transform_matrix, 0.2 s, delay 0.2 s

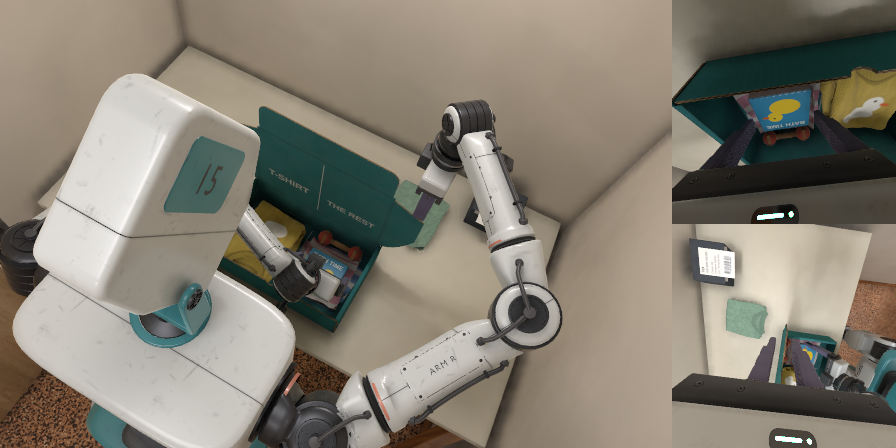R 523 -217 313, 0 0 -100, -100 0 0, 31. L 408 -76 51, 53 -1 -85, 1 100 0, 110. Base. Camera -55 -230 1179, 46 14 -88, 48 -87 11
right matrix: 0.000 -1.000 0.002 0.523 -1.000 0.000 0.001 -0.217 -0.001 -0.002 -1.000 0.313; gripper: 0.031
left matrix: -0.849 0.006 0.529 0.408 0.003 1.000 -0.006 -0.076 -0.529 -0.003 -0.849 0.051; gripper: 0.110
base: 0.000 0.000 0.000

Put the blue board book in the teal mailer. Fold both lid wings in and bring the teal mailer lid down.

right matrix: 0.000 -1.000 0.002 0.522 -1.000 0.000 0.001 -0.217 -0.001 -0.002 -1.000 0.314
left matrix: -0.874 0.058 0.483 0.403 0.051 0.998 -0.026 -0.070 -0.484 0.002 -0.875 0.100; gripper: 0.104
